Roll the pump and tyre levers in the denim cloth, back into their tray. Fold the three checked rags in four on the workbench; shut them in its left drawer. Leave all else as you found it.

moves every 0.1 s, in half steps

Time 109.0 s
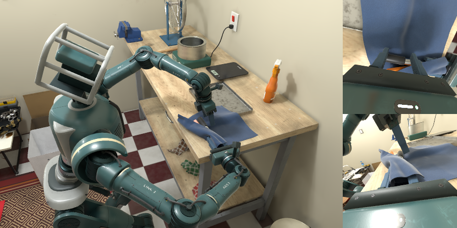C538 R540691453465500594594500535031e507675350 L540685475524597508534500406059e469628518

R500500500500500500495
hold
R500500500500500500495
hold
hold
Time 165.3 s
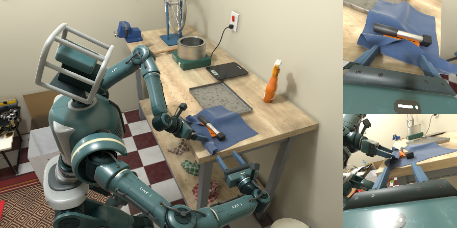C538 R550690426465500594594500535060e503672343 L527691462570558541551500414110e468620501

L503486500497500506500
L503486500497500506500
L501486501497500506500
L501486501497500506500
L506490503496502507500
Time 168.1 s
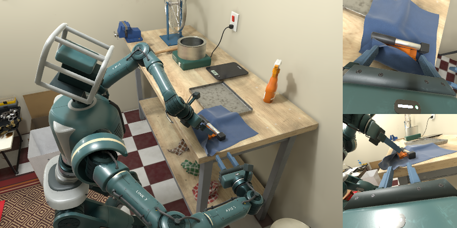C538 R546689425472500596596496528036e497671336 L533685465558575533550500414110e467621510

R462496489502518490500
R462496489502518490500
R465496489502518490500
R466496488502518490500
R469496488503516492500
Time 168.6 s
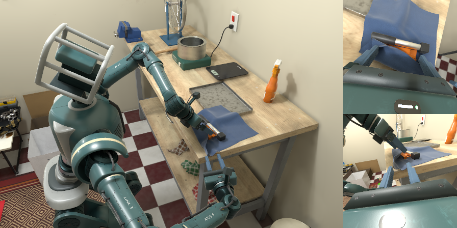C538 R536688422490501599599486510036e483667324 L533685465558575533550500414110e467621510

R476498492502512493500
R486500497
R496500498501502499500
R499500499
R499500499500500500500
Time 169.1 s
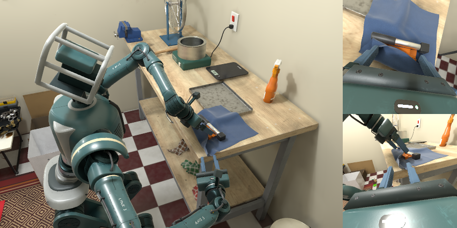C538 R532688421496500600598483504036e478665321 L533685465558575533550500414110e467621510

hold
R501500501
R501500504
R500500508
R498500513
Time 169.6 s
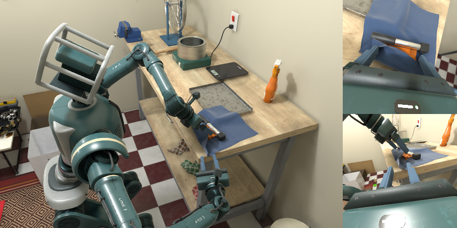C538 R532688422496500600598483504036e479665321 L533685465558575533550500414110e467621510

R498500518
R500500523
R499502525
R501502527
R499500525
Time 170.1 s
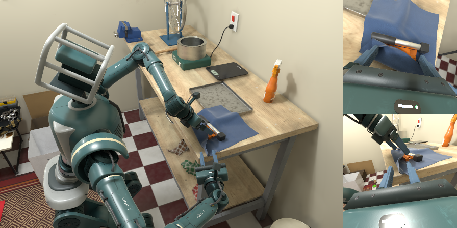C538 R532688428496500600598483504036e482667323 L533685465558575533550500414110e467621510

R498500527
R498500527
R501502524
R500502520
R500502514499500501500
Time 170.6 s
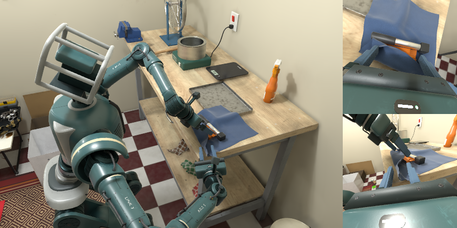C538 R532688435496500600598483504036e485669326 L533685465558575533550500414110e467621510

R500500508
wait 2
R500500500
hold
R500500500500500500497
R500500500500500500497
R500500500500500500497
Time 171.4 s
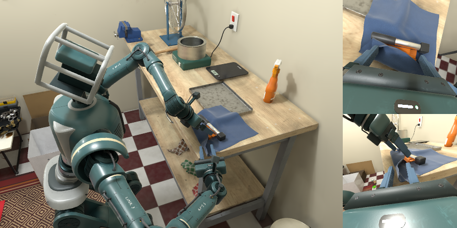C538 R532688436496500600598483504033e486669326 L533685465558575533550500414110e467621510

R500500500500500500497
hold
R500500500500500500497
hold
R500500500500500500497
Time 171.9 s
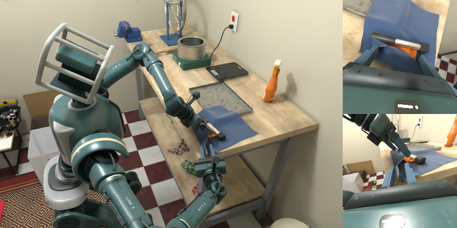C538 R532688436496500600598483504027e486669326 L533685465558575533550500414110e467621510

hold
R500500500500500500497
hold
R500500500500500500497
hold
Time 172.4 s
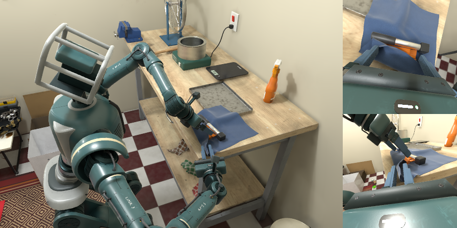C538 R532688436496500600598483504018e486669326 L533685465558575533550500414110e467621510

R500500500500500500497
hold
R500500500500500500497
hold
R500500500500500500497
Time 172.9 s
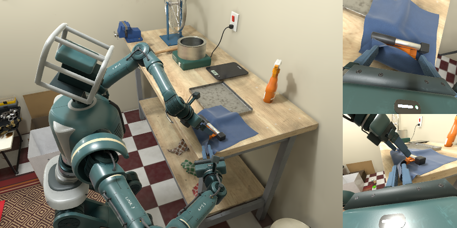C538 R532688436496500600598483504012e486669326 L533685465558575533550500414110e467621510

hold
R500500500500500500497
hold
R500500500500500500497
hold
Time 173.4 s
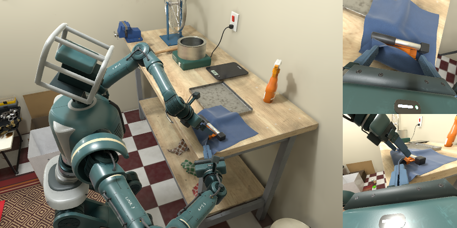C538 R532688436496500600598483504002e486669326 L533685465558575533550500414110e467621510

hold
R500500500500500500506
hold
hold
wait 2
R501500501500498500500 L499496501499500501490
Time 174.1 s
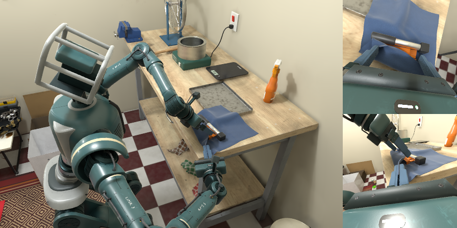C538 R532688436496500600598483504002e486669326 L533685465558575533550500414110e467621510

R501498501500496503500 L496490504498498504490
R501496501500492508500 L493480507494496508490
R501496501498488513500 L490472507493494513490
R504494504497486514500e520496515 L488466511491492514460
R504492504498484516500 L487464510490492515460
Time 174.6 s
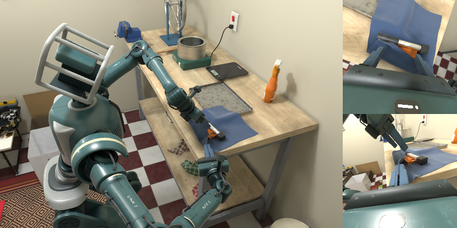C538 R532687436487501599599492513002e489669329 L531679467550581531554499416081e465619513

R504492504498484516500 L488468511490488515464
R504494504498488513500 L491474511490484513500
R506494503497492508500 L491482508489478508500
R506494503497494506500 L494490506487472504500
R504496504500494506500 L496496504489470503500
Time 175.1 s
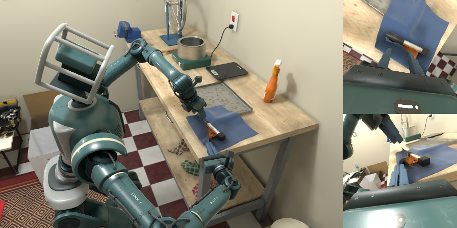C538 R533685437477501597597502523002e494669332 L528673470536589529569496427045e465619515

R504496504500494506500 L496496504489470503500
R504496504498496504500 L494496506489470503500
R504496504498496504500 L494496506489470503500
R504496504497494506500 L496494504489472503500
R504494504497494506500 L496494504489472503500
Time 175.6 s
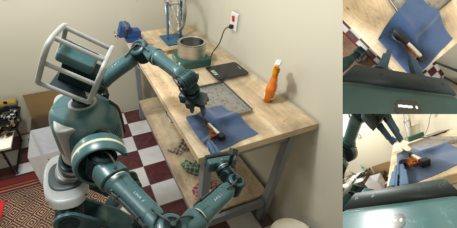C538 R535685438472501596596507528002e496669335 L527672471526592528585492448045e465619514

R504496504498496504500 L494494506489470503500
R504496504500496506500 L496496504489470503500
R507496504498494507500 L496496504489470503500
R507494504497494506500 L496494504489470503500
R504494504498496504500 L496494504489470503500
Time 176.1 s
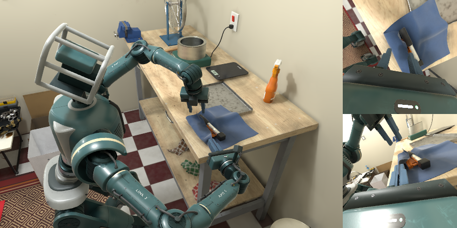C538 R536683440467501594594513533002e499669338 L525670472515596523597490478045e465620515

R503496503498496504500 L496496504489470503500
R504496504498494504500 L496496504489470503500e496494501
R506496506498494504500 L496494504489470503500
R504494504498494507500 L496492504489470503500
R504494504498496507500 L497494503489470503500
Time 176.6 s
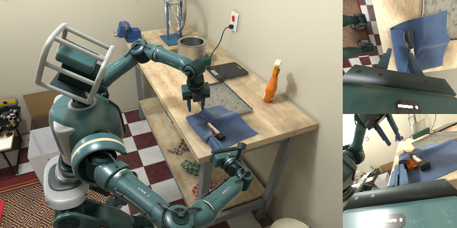C538 R537682441463501593591517537002e502669341 L524669473508598516599491505045e465620516

R504496504498496504500 L497494503489470503500
R506496503498496504500 L494494503489470503500
R504496504497494506500 L496494504489470503500
R504496504497494506500 L497494503489472503500
R504496504498496504500 L497496503490472501500
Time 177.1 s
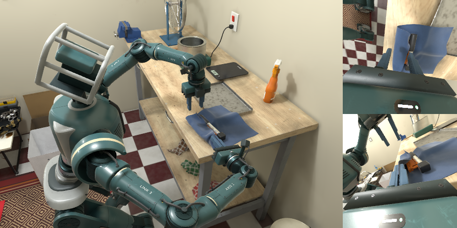C538 R539681442458501591588523541002e504669345 L523667474502600505593496537045e464620518

R506496503498496504500 L497496503491476503500
R503496503e505494509 L499496501493482501500
R501498501500498503500e506490506 L500498500496490501500
Re501496501 L500500500499496501500
R500500500500500500500 L500500500
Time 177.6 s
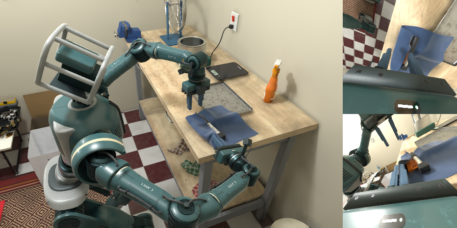C538 R540680442456500590587526543002e506668347 L523666475500600500586500550045e464620520

hold
hold
hold
hold
hold
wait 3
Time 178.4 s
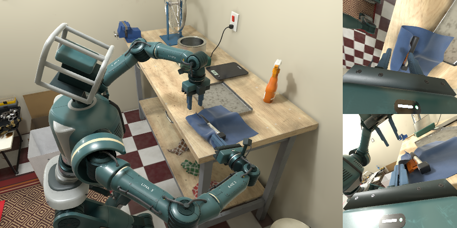C538 R539680442456500590587526543002e506668347 L523666475500600500587500550045e464620520

hold
hold
hold
hold
hold
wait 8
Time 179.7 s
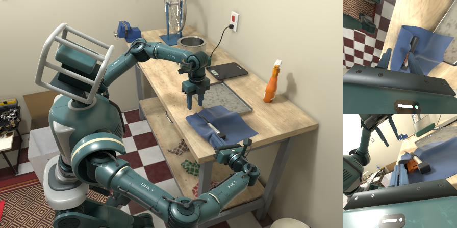C538 R539680442456500590587526543002e506668347 L523666475500600500587500550045e464620520

hold
hold
hold
hold
hold
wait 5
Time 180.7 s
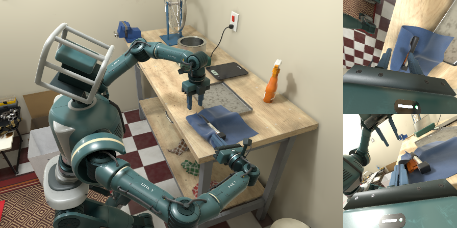C538 R539680442456500590587526543002e506668347 L523666475500600500587500550045e464620520

hold
hold
hold
hold
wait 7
L501504504500500497495
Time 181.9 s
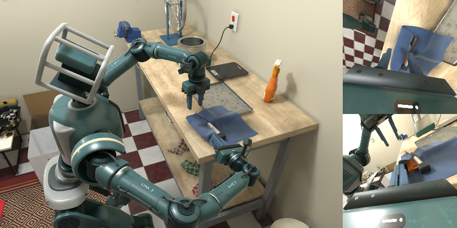C538 R539680442456500590587526543002e506668347 L523666475500600500587500550045e464620520

L503510509502500496500
L504520516503500494500
L507528521503500492500
L509534527503500489500
L509536530505500487500
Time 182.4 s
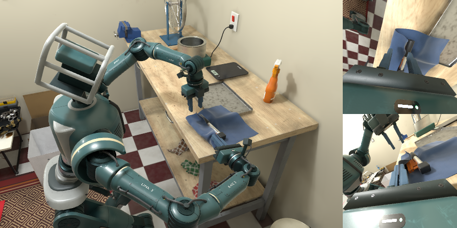C538 R539680442456500590587526543002e506668347 L525673480508600503586491550040e462621525

L508536526503500489500
L508534520503500492500
L507530513
L503526506
L501524501
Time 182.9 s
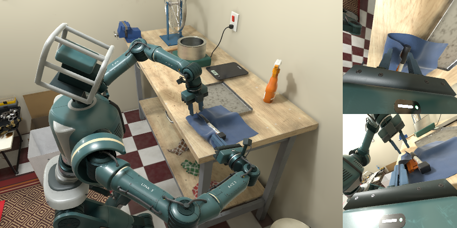C538 R539680442456500590587526543002e506668347 L526681484513599505586486550040e462624530

L503524500
L503522500
L501520501
L501514501
L501508501
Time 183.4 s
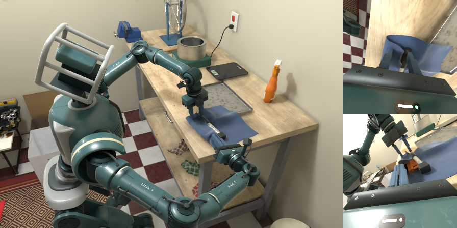C538 R539680442456500590587526543002e506668347 L527687484513599505586486550040e463627531

hold
hold
hold
L500498500500500500497
L500500500500500500497
L501500499499500499497
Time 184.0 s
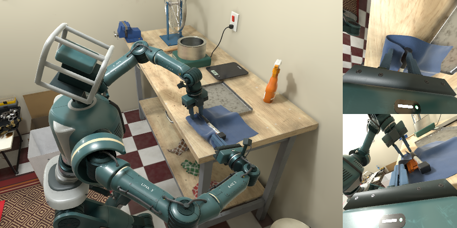C538 R539680442456500590587526543002e506668347 L527687484513599505586486550034e463627531

hold
L500500500500500500497
hold
L500500500500500500497
hold
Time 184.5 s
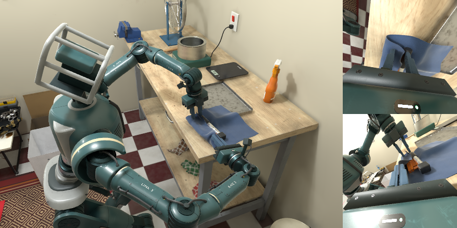C538 R539680442456500590587526543002e506668347 L527687484513599505586486550028e463627531

L500500500500500500497
hold
L500500500500500500497
hold
L500500500500500500497
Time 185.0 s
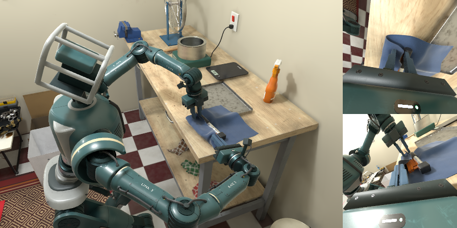C538 R539680442456500590587526543002e506668347 L527687484513599505586486550022e463627531

hold
L500500500500500500497
hold
L500500500500500500497
hold
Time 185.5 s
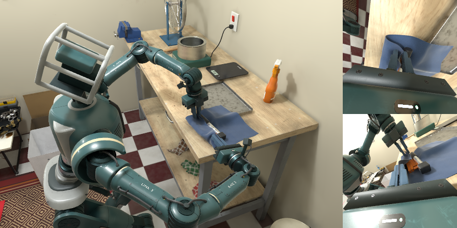C538 R539680442456500590587526543002e506668347 L527687484513599505586486550013e463627531

L500500500500500500497
hold
L500500500500500500497
hold
L500500500500500500497
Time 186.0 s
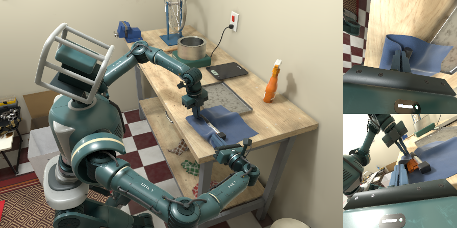C538 R539680442456500590587526543002e506668347 L527687484513599505586486550003e463627531

hold
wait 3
L500500500500500500506
hold
hold
hold
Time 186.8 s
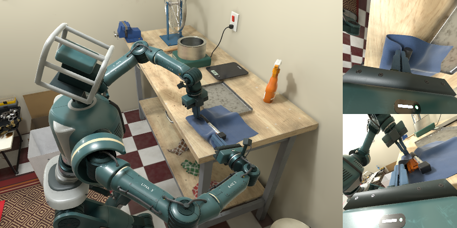C538 R539680442456500590587526543002e506668347 L527687484513599505586486550002e463627531

L497500500
R496500501 L496500501 B502499500
R493500501 L493498501 B503498500
R492500500 L492500500 B505498500
R487500501 L487500501 B506497500
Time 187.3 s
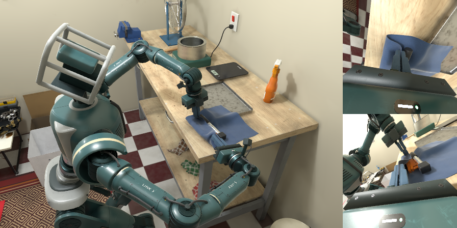C538 R539680442456500590587526543002e506668346 L527687484513599505586486550002e463627532

R483500502 L483500502 B507496500
R480500502 L480500502 B508496500
R477500502 L477500502 B510495500
R476502504 L476500504 B511494500
R476502504 L474500502e484488510 B512494500
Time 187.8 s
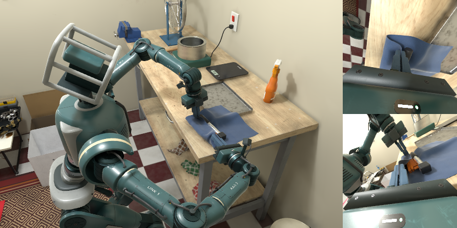C538 R539680442456500590587526543002e510668342 L527687484514599504586486550002e466625535

R473500504 L473500504 B513494500
R470498504 L470500504 B514494500
R470500504 L469500505 B514493500
R467500504 L469500505 B514493500
R467500504 L467500504 B514492500
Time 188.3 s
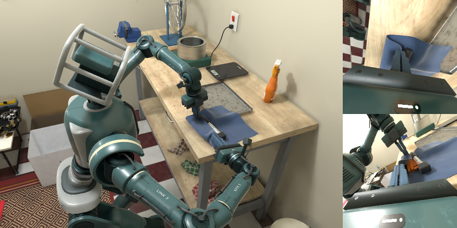C538 R539680443456500590587526542002e515668337 L527687485514599505586486550002e469623538

R470500504 L469500502 B514493500
R470500504 L470500504 B514493500
R469500505 L469500505 B514493500
R470500504e493494493 L470500504 B513493500
R473502504e493494493 L472500502 B512494500
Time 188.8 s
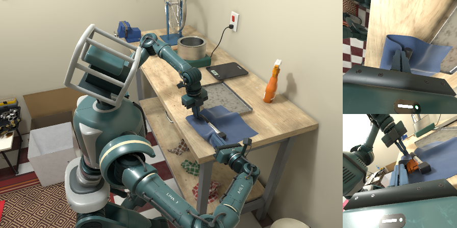C538 R539680443456500590587526543002e521667333 L527687484514599505586486550002e473621541

R476502504e494498494 L474500505 B512494500
R476500504e494500494 L476500504 B511494500
R479498501e493498493 L480500502 B510495500
R482500501 L482498501 B508496500
R486500503 L484500501 B507497500
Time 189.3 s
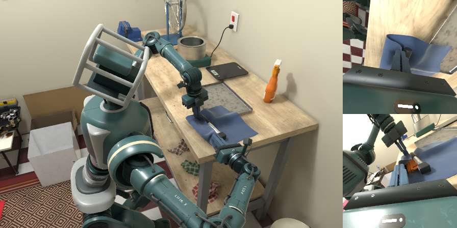C538 R540680443456500590587526543002e525667330 L527687485514599505586486550002e476621543

R487500501 L487500501 B506497500
R490500501 L490500501 B504498500
R494500500 L493500501 B502499500
hold
R499500501
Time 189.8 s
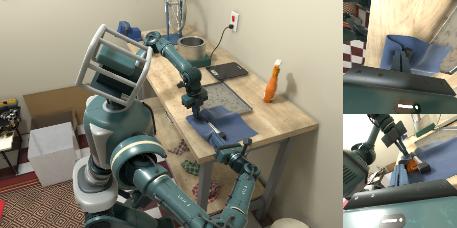C538 R540680443456500590587526543002e527667329 L527687485513599505586486550002e477620544

hold
hold
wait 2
R501500501498500504500
R504498502496498507500 L499498501500500503500
R507498504491498514500 L498494504498500504500
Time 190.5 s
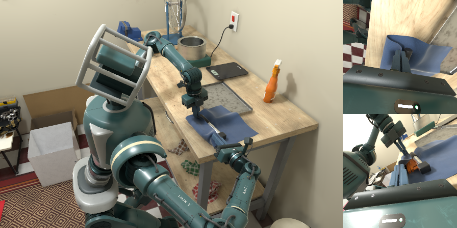C538 R540680443455500589585530543002e527667330 L527687485512599504586487550002e477620543

R510498507490498521500 L500492506497500506500
R513496507488496525500 L500492506497500508500
R513494507485496528500 L498492507497500508500
R513496507484496527500 L498492507497500508500
R513496507485496528500 L498492507497500508500
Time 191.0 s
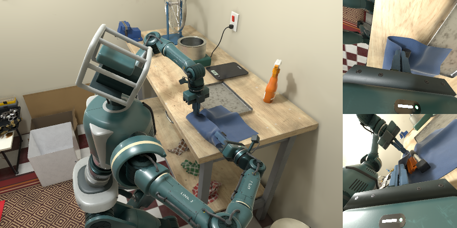C538 R543679445452501588573556540002e531666333 L526684487505600501587495550002e477622545

R514498509485496528500 L500494508497500508500
R514498509485496528500 L501494507497500508500
R514498509485498528500 L501494507497500508500
R514502509485498528500 L501496507496500510500
R513504507484500527500e512490516 L504498507494500511500
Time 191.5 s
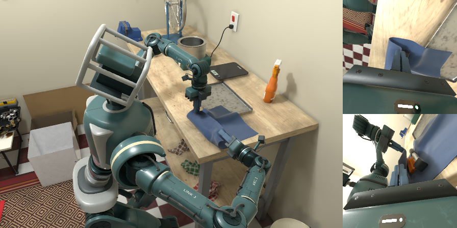C538 R547679447449500586556576533002e535665338 L527683488497600498587503550002e478623545

R513504507484500527500e511490514 L505500509494500511500
R514506509484500527500e511494514 L505500509496500510500
R514508509482500528500e511494514 L505502509496500510500
R514506509482500528500 L505502509494500511500
R514504509485500528500 L505502509493500510500
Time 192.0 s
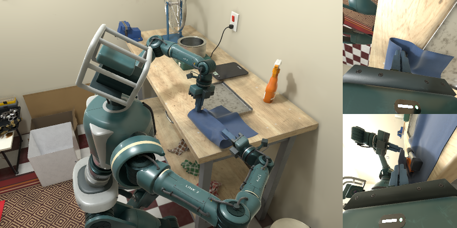C538 R551680450449500586533593519002e538663342 L528683491487599493586515549002e480626545

R514506509485502528500 L507502507493500510500
R513508507484500527500 L507502507494500511500
R513508507484500527500 L505504509496500510500
R511510509484500527500 L505506509496500510500
R513512507482500528500 L505508509494500511500
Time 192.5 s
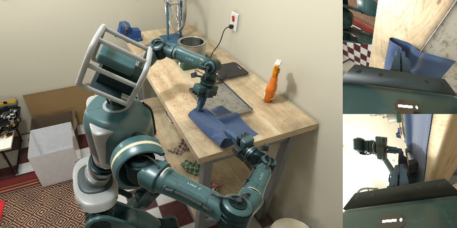C538 R554683452449500586505600503002e540663345 L530684493476596486583527548002e482629545

R513516507482500528500 L507510507493500513500
R513516507485500528500 L507512507493500513500
R511518506485500528500e507494513 L507512507494500511500
R510516504485502525500 L507512504494500511500
R508512506487500521500 L504510504496500510500
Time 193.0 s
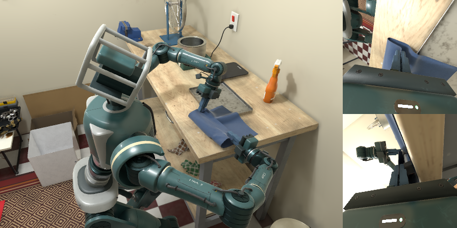C538 R557687454450500587479597488002e542662349 L532687495466592480579540546002e486634544

R507510504491500514500 L503508503496500507500
R503506503494500508500 L503504503498500504500
R503504500 L501502501
hold
R500500500
hold
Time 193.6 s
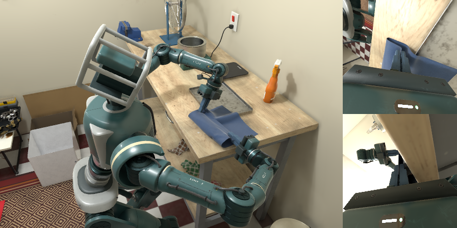C538 R558688455450500586474595484002e543662351 L533688495464591479578542546002e487636544

hold
L500498500499500501514
L501498501
L503498503
L504498502
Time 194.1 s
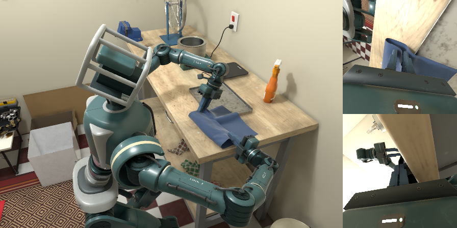C538 R558688455450500586474595484002e543662351 L533688495463590478578543546016e487636544

L503498500
L501498501
hold
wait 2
L501496499
L503492500
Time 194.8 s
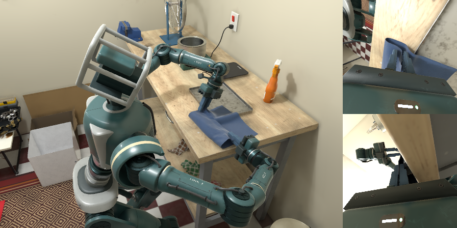C538 R558688455450500586474595485002e543662351 L533687496463590478578543545016e487636543

L506486503501500499500
L507482504
L508476503
L510474502501500499500e503482489
L510476490504500493500
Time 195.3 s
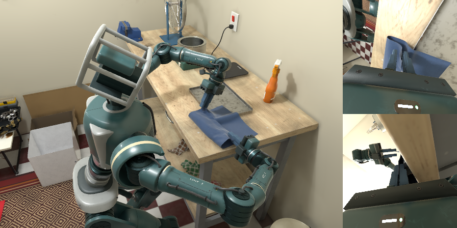C538 R558688455450500586474595484002e543662351 L535681496464591479579541546016e488633541

L508478476507500487500
L502482465510500485500
L501488458512500480500
L500490453510500479500
L500490453512500480500
